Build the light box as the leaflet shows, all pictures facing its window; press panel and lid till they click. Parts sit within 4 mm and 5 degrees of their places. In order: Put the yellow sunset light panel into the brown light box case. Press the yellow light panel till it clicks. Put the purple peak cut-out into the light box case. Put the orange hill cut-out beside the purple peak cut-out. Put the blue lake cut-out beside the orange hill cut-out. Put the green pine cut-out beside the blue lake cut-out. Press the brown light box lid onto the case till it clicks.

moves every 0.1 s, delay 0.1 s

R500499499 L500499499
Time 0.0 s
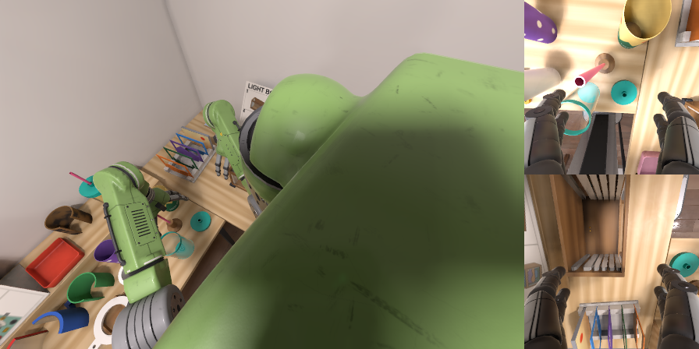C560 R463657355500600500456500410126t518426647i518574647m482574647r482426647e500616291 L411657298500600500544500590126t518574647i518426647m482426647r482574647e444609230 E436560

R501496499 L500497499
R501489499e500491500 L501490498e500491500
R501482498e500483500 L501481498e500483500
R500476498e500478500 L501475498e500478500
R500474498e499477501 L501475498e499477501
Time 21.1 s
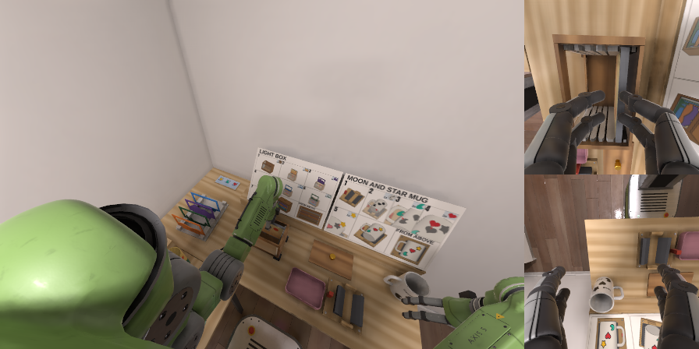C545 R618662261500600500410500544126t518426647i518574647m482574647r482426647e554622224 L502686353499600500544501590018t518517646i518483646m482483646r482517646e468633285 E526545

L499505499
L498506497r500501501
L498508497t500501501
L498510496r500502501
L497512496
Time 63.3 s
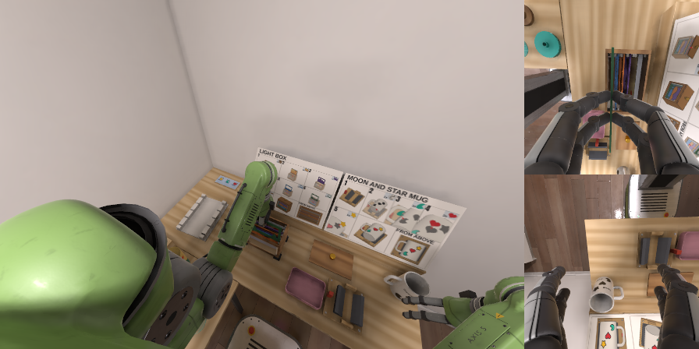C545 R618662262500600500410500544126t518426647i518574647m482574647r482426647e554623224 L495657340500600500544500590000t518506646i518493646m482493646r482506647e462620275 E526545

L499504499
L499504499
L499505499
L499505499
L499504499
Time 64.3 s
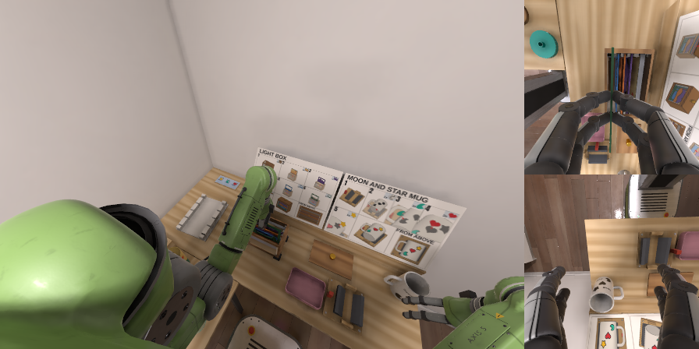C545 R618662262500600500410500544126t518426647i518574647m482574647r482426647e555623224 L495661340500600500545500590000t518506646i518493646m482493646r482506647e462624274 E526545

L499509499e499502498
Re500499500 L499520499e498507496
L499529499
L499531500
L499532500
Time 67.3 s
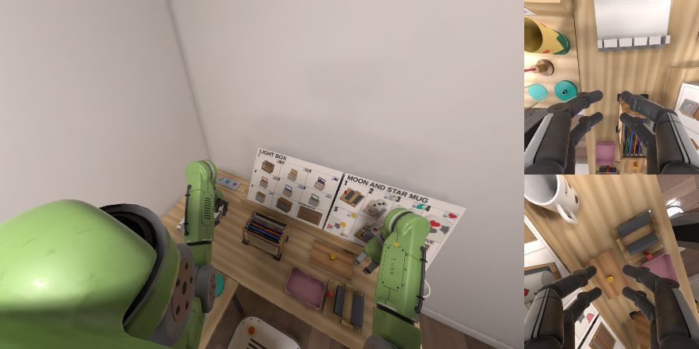C545 R589671307500600499423500437033t518474646i518523646m482523646r482477646e555623239 L447661347501600500545499590024t518520647i518480647m482480647r482521647e455621274 E526545

R487507519501479500500t500504500i500500501m500499500r500500501
R489508516501479500500t500509498i500492497m500491497r500508497 L500499499
R490511514501480500500t500497502i500512503m500512503r500488503
R490516514501487500500
R490522515m500509503
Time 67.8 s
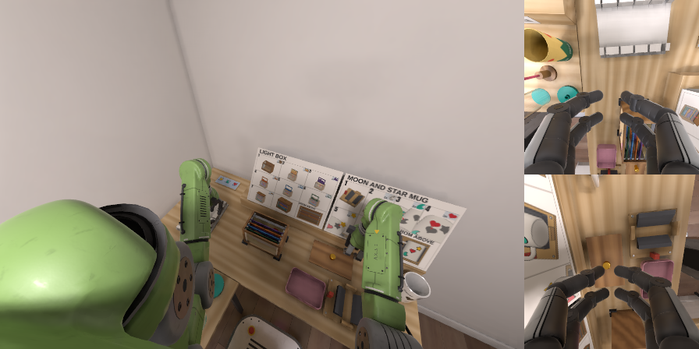C545 R581675317500600499453500412013t518483645i518512644m482512644r482488644e555623246 L443661348500600500545500590024t518520647i518480647m482480647r482521647e454620274 E526545

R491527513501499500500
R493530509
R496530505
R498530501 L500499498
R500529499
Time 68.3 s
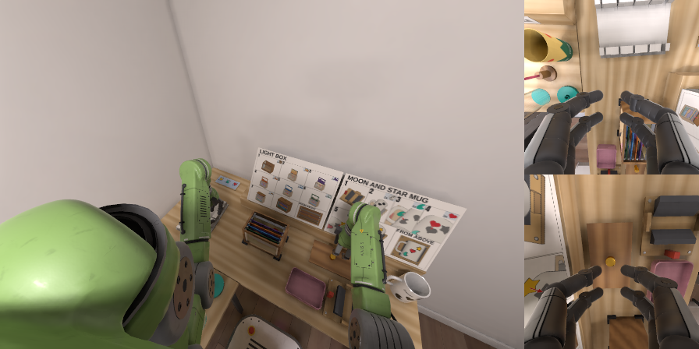C545 R577690324500600499457500410026t518479647i518521646m482521647r482479646e555628250 L443661348500600500545500590024t518520647i518480647m482480647r482521647e454620274 E526545

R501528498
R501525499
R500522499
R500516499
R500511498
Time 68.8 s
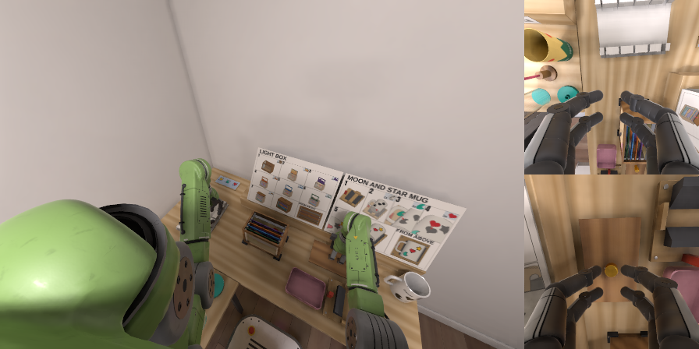C545 R577704324500600500457500410026t518479647i518521646m482521647r482479646e555632251 L443661348500600500545500590024t518520647i518480647m482480647r482521647e454620274 E526545

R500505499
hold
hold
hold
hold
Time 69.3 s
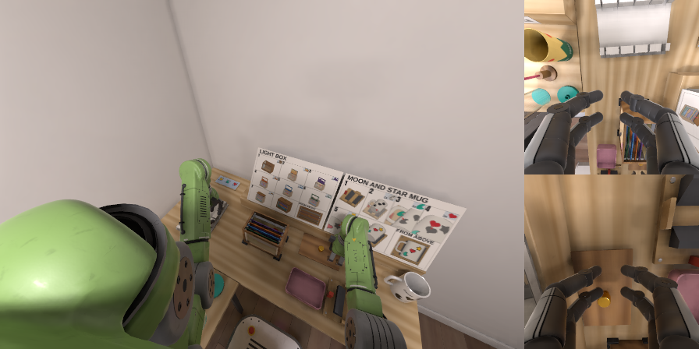C545 R577707324500600500457500410026t518479647i518521646m482521647r482479646e555633251 L443661348500600500545500590024t518520647i518480647m482480647r482521647e454620274 E526545

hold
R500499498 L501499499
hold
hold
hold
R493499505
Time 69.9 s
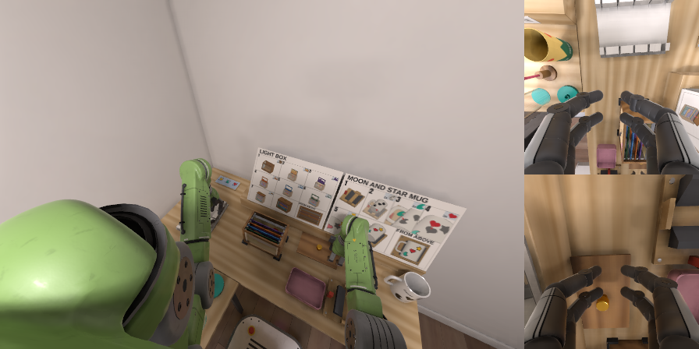C545 R577707324500600500457500410026t518479647i518521646m482521647r482479646e555633251 L444661348500600500545500590024t518520647i518480647m482480647r482521647e454620274 E526545

R484499513
R477500519500499500500
R474500522
R478499518
R484499513
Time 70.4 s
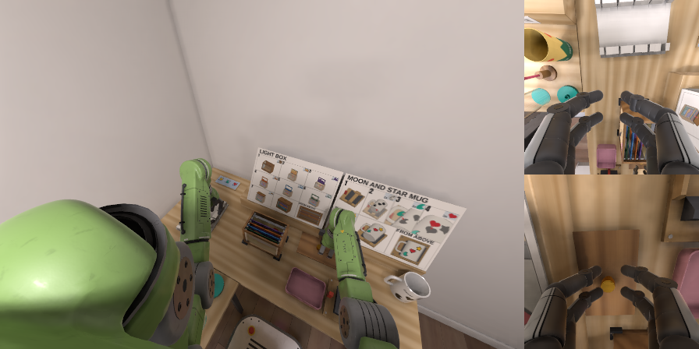C545 R567707333500600500458500409026t518479647i518521646m482521647r482479646e553632257 L444661348500600500545500590024t518520647i518480647m482480647r482521647e454620274 E526545

R492500505
R498499501
R501499498500500501500
hold
hold
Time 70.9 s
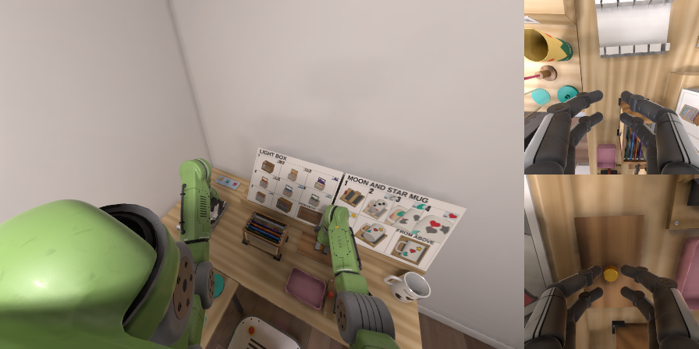C545 R564707335500600500458500409026t518479647i518521646m482521647r482479646e552631260 L444661348500600500545500590024t518520647i518480647m482480647r482521647e454620274 E526545

R500507499t500503500i500498500m500497500r500502500
R500514500t500505500i500496500m500495500r500504500
R500516499t500505500m500494500
R500513499t500505500i500496500m500494500r500504500
R500507499t500505500i500496500m500494500r500504500
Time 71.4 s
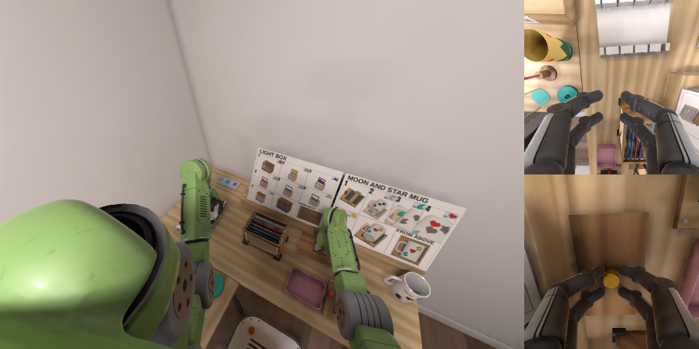C545 R565713335500600499458499409018t518484647i518518646m482516647r482482646e552631261 L444661348500600500545500590024t518520647i518480647m482480647r482521647e454620274 E526545

Rt500505500i500496500m500494500r500504500
Rt500505500i500496500m500494499r500504500
Rt500505500i500496500m500494499r500504500
Rt500505500i500496500m500495500r500504500
Rt500505500i500496500m500496500r500504500
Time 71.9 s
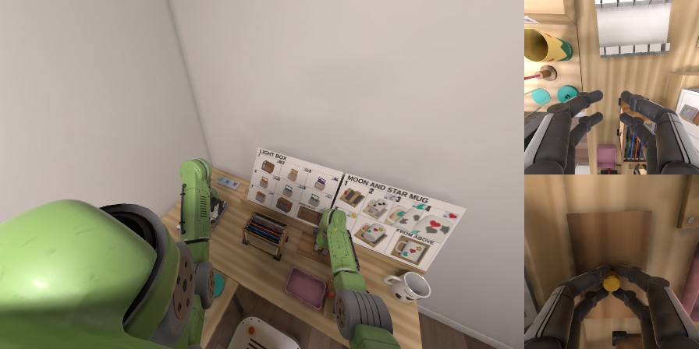C545 R564714335500600500458500409004t518491647i518512646m482507646r482488646e552632262 L444661348500600500545500590024t518520647i518480647m482480647r482521647e454620274 E526545

Ri500496500r500504500
Ri500496500r500504500
R500500498i500495500r500505500
Rt500508497i500492497m500491496r500508497
Rt500521488i500473484m500472483r500526484
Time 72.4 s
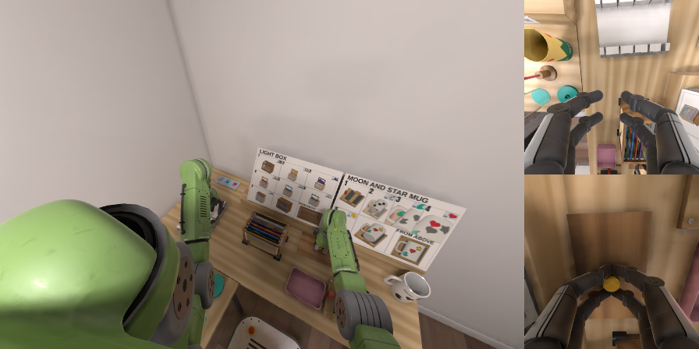C545 R564714335500600500458500409000t519494647i518508647m482506647r482492647e552632262 L444661348500600500545500590024t518520647i518480647m482480647r482521647e454620274 E526545

Rt500531479i500460469m500459468r500540469
R500492499t499525484i500466477m500465476r500534477
R500480499
R500466500
R500453499t500526483i500465475m500464474r500535475
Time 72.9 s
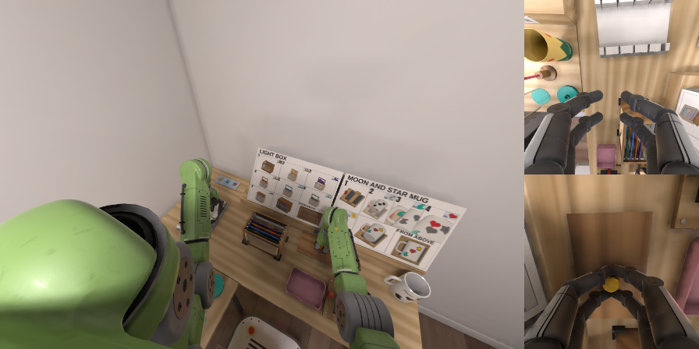C545 R564709335500600500458500409000t519497646i518506646m482503646r482494646e552632260 L444661347500600500545500590024t518520647i518480647m482480647r482521647e454620274 E526545

R500445499t500529480i500461470m500461469r500539471
R500443499t499531477i500458466m500457464r500542466
R495445501t499532476i500456464m500456462r500543464
R486448503
R472460505e491478508 Le500501501
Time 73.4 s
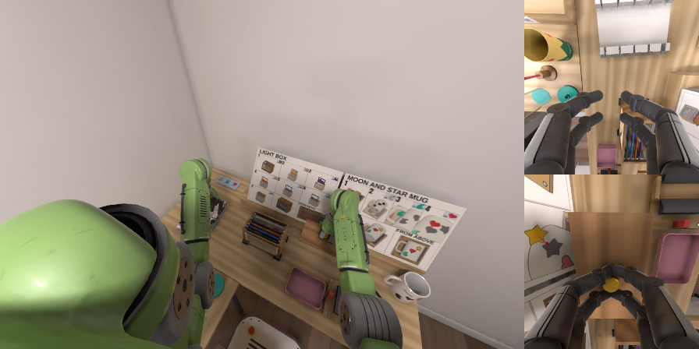C545 R563681335500600501458500409000t519497646i518506646m482503646r482494645e551625259 L444661348500600500545500590024t518520647i518480647m482480647r482521647e454620274 E526545

R457476508
R448490509i500456463
R445497509
R445498510500501500500
R446499510
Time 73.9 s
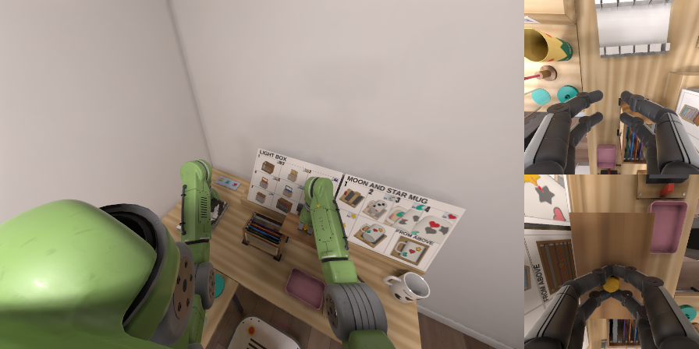C545 R538674340500600499457500410000t519497646i518506646m482503646r482494645e544620263 L444662348500600500545500590024t518520647i518480647m482480647r482521647e454622274 E526545

R447499510
R446499509
R447499509501501501500
R449499509
R459503506
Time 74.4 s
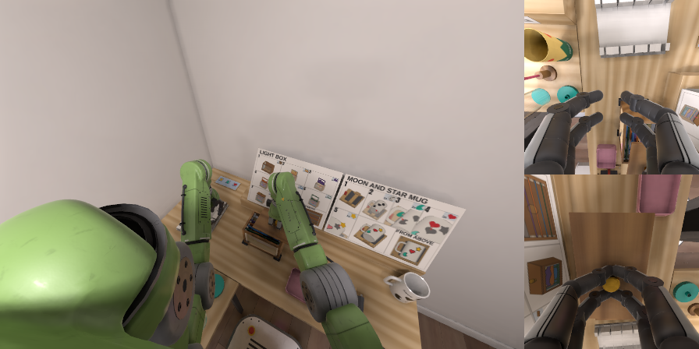C545 R510674346501600499456500410000t519497646i518506646m482503646r482494645e531617271 L444662347500600500545500590024t518520647i518480647m482480647r482521647e454622274 E526545

R475510503
R489511501
R497505500
R501500499
hold
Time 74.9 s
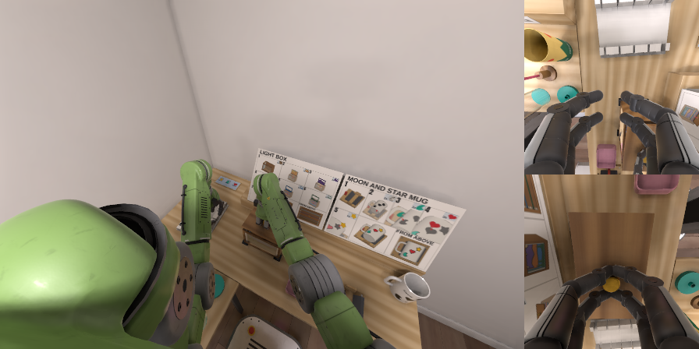C545 R500678348500600500456500410000t519497646i518506646m482503646r482494645e525616275 L444662347500600500545500590024t518520647i518480647m482480647r482521647e455622274 E526545

hold
hold
R501500499500499500500
R502502499500498500500
R503503499501498501500
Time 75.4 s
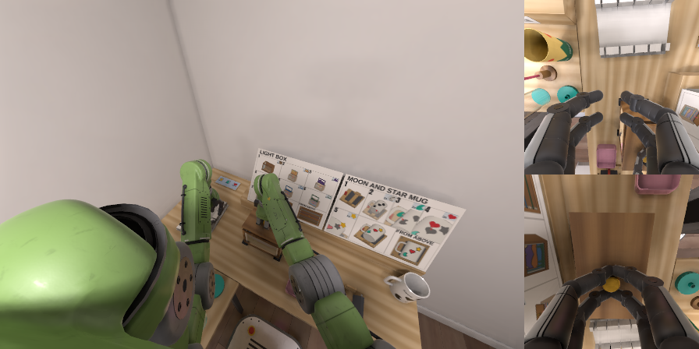C545 R500679348500600500457500410000t519497646i518506646m482503646r482494645e525616275 L444662347500600500545500590024t518520647i518480647m482480647r482521647e455622274 E526545

R502503499501498501500
R501503499500498500500
R501504498
hold
hold
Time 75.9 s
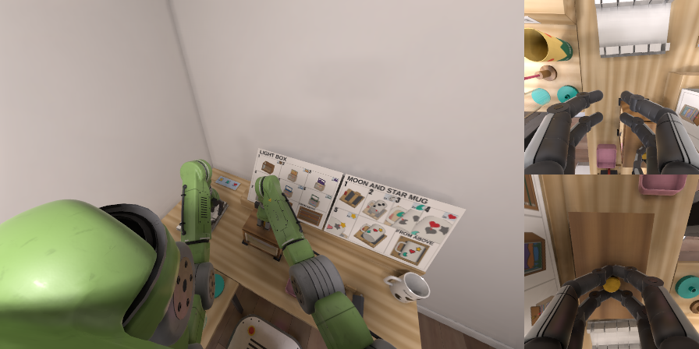C545 R500681348500600500459500409000t519497646i518506646m482503646r482494645e526617275 L444662347500600500545500590024t518520647i518480647m482480647r482521647e454622274 E526545

R501500499
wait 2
R500500498
R499500497
R499500497
R500499497
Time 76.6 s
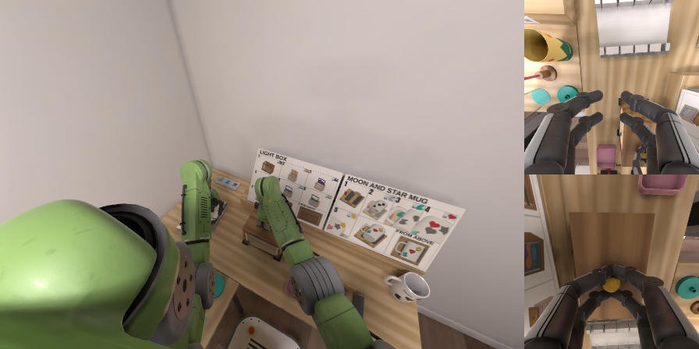C545 R500682348500600500459500409000t519497646i518506646m482503646r482494645e526617275 L444662348500600500545500590024t518520647i518480647m482480647r482521647e454622274 E526545

R500501497
R500503497
R501505497
R501507496
R501507497
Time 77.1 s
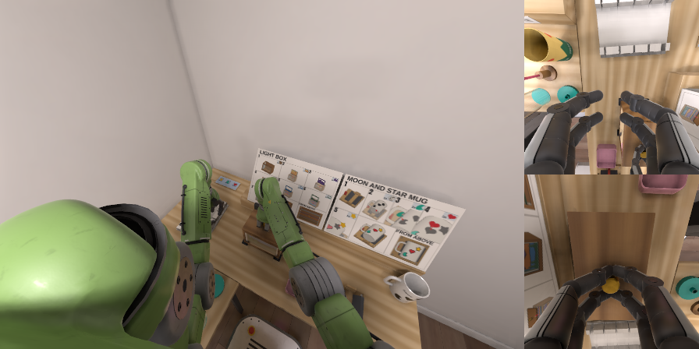C545 R500683348499600500459500409000t519498646i518506646m482503646r482494645e526618274 L444662348500600500545500590024t518520647i518480647m482480647r482521647e454622274 E526545

R502508497500500500500
R502506497
R502509496
R502511496i500456464
R502512496
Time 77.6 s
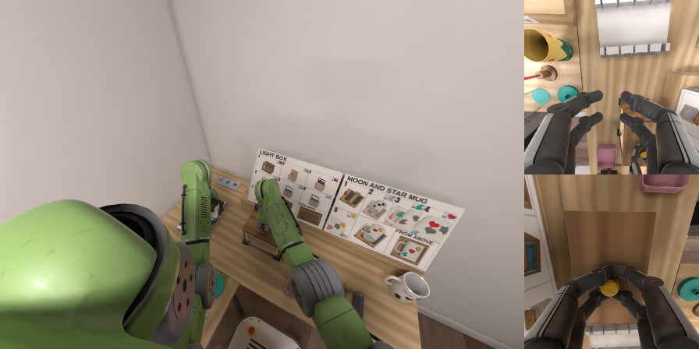C545 R500684348500600501459501409000t519498645i518506645m482503646r482494645e526619274 L444662348500600500545500590024t518520647i518480647m482480647r482521647e455622275 E526545

R502514495
R502516495
R503518494
R503521494
R503523493
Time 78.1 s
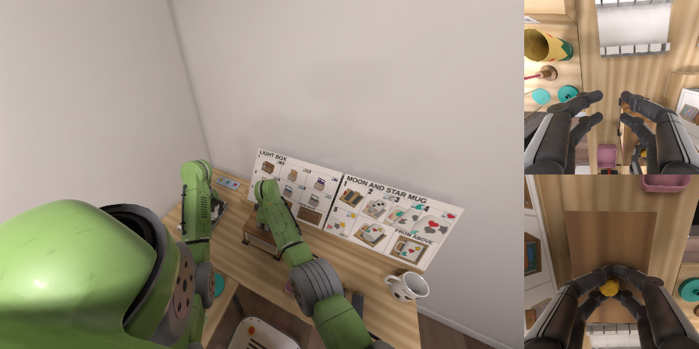C545 R500684349500600502459502409000t519498645i518506645m482503645r482494645e525619275 L444662348500600501545499590024t518520647i518480647m482480647r482521647e454622276 E526545

R501500501500500500500
hold
hold
hold
hold
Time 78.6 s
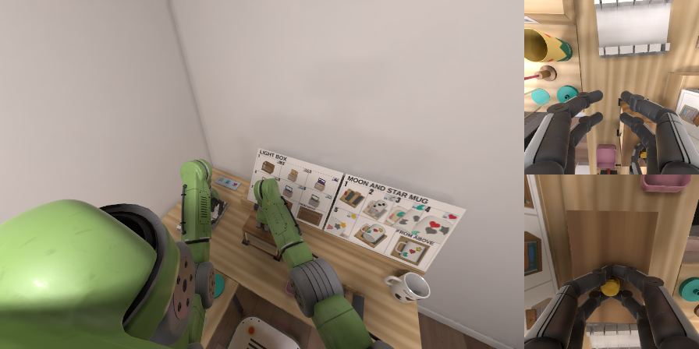C545 R500684348500600501459501409000t519498645i518506645m482503646r482494645e525619274 L444662348500600500545500590024t518520647i518480647m482480647r482521647e454621274 E526545

hold
Rt499531477i500457465m500457463r500543465
R501500499t499519486i500469478m500470477r500531478
R501499499t499493498i500498496m500501496r500502496
Rt500476501i500521501m500525501r500479501
R501497499t500475502i500525502m500526502r500476502
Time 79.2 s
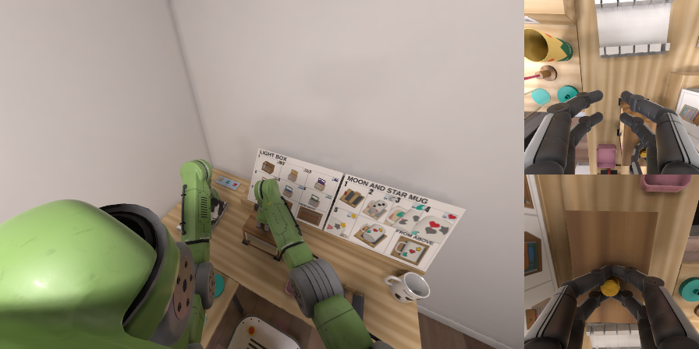C545 R500684348500600502459502409000t519495645i518505644m482504645r482494645e526619274 L444662348500600500545500590024t518520647i518480647m482480647r482521647e454622274 E526545

Rt500480502r500477502
R500498498t500492501m500511501r500489501
R500496499t500498500m500505500r500496500
R500488499
R501478499m500501500
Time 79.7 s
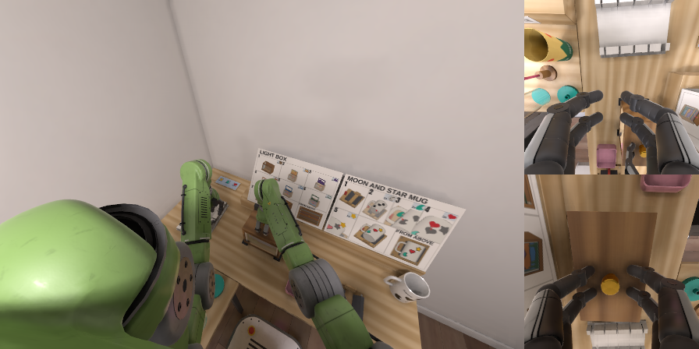C545 R500683348500600502459502409044t519469647i518530646m482530647r482469647e525619274 L444662347500600500545500590024t518520647i518480647m482480647r482521647e454621274 E526545

R503468497
R508461495
R521466491
R534476487
R543485484
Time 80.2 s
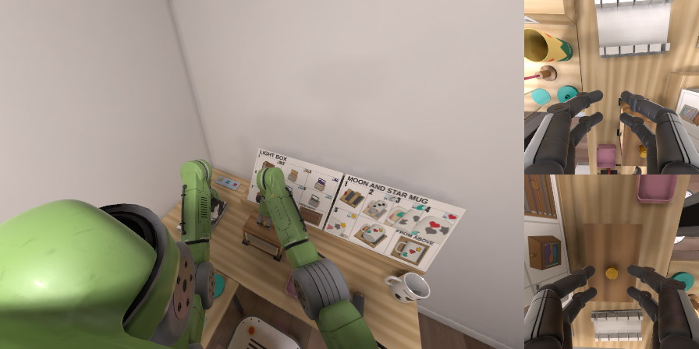C545 R504667346500600503459502409044t519470646i518530646m482531647r482469647e528615271 L444662347500600500545500590024t518520647i518480647m482480647r482521647e455621274 E526545

R546491482
R546494482
R545494483
R543494484
R540495485
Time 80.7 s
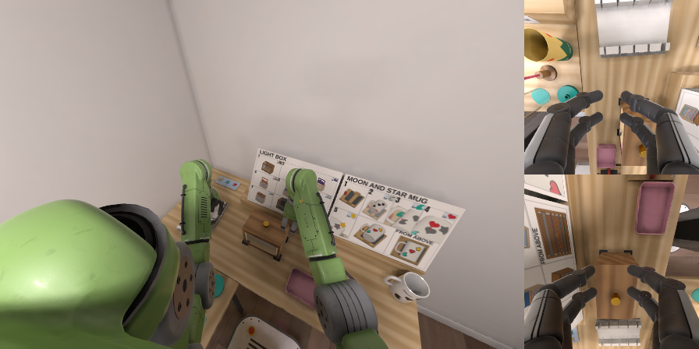C545 R527662338499600503459502409044t519470646i518530646m482531647r482469647e538617262 L444662348500600500545500590024t518520647i518480647m482480647r482521647e454621274 E526545

R531496487
R522497491
R512499495
hold
hold
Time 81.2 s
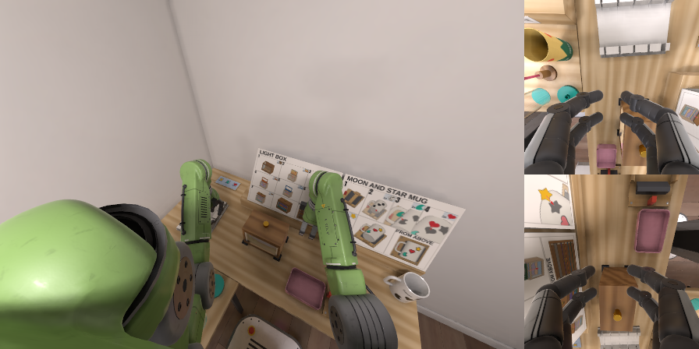C545 R541660333500600502459502409044t519470646i518530646m482531647r482469647e543617257 L444662348500600500545500590024t518520647i518480647m482480647r482521647e454622274 E526545

R500499499
hold
hold
hold
hold
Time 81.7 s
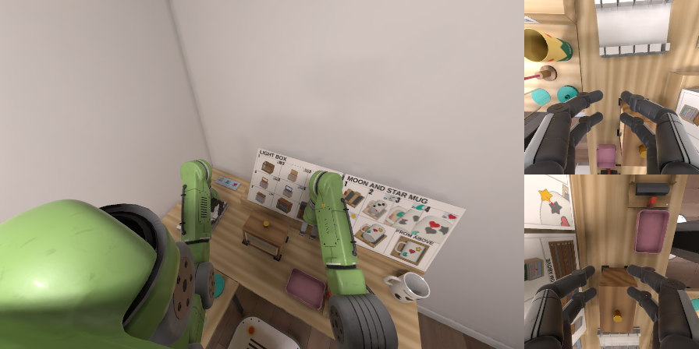C545 R541660333500600502459502409044t519470646i518530646m482531647r482469647e544617257 L444662348500600500545500590024t518520647i518480647m482480647r482521647e454622274 E526545

hold
hold
hold
hold
hold
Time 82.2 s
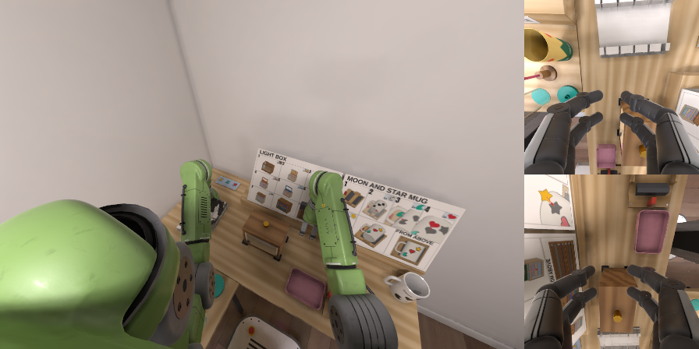C545 R541660333500600502459502409044t519470646i518530646m482531647r482469647e544617257 L444662348500600500545500590024t518520647i518480647m482480647r482521647e454622274 E526545

done
